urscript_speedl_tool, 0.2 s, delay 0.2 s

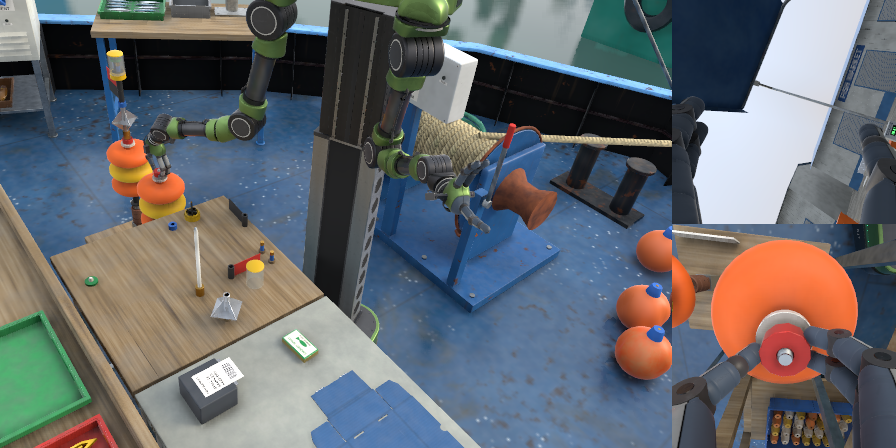R -555 1304 1857, 2 100 1, 77 -1 -64, 33, tips 0 -25 145, 12 25 146, -12 24 146. L 410 747 1068, 25 -59 -77, 18 81 -56, 126, tips 0 75 145, 12 -74 147, -12 -74 147. Base. Camera 2178, 6 63 78, 100 -10 0

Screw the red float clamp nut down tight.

speedl(in_tool([-0.001, 0.002, 0.005, -0.04, -0.03, 1.90]), a=5) # right
rq_move(219) # right
set_thumb([0.000, 0.000, 0.000]) # right
set_index([0.000, 0.000, 0.000]) # right
set_middle([0.000, 0.000, 0.000]) # right
speedl(in_tool([0.000, 0.000, 0.000, 0.00, 0.00, 0.00]), a=5) # left
rq_move(0) # left
set_thumb([0.000, 0.000, 0.000]) # left
set_index([0.000, 0.000, 0.000]) # left
set_middle([0.000, 0.000, 0.000]) # left
set_base([0.000, 0.000, 0.00])
